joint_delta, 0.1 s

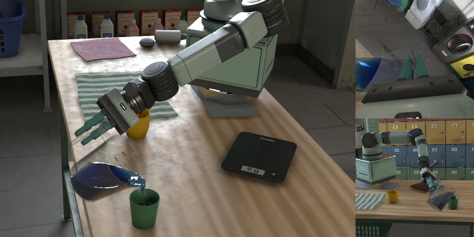R joints -34 85 -64 83 -5 -10 -145, 725 -153 178, 76 -52 -40, -15 -73 67, 13. Camera 1718 386 829, -84 -27 -47, -33 94 6

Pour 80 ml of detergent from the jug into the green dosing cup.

R551447576510504451480487
